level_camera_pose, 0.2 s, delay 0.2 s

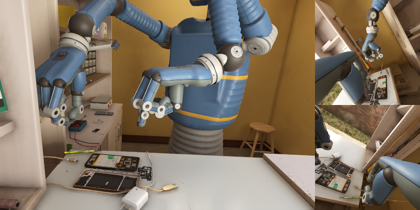R -253 216 550, 0 100 1, -20 1 -98, 4, tips 30 53 176, 32 96 178, 11 70 120, -18 65 106. L -27 194 537, -40 91 -15, 85 43 30, 0, tips 37 -70 129, 32 -76 198, 10 -70 120, -18 -65 107. Camera 333, 2 26 97, 100 -6 0
R437554387500600501480501402004t500500500i500500500m500500500r500500500 L493549384460591485585543530000t500500500i500500500m500500500r500500500

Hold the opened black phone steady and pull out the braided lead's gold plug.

R437554387501600502480502402005m500499499 L493549384460591486585543530000t500498499i500499500
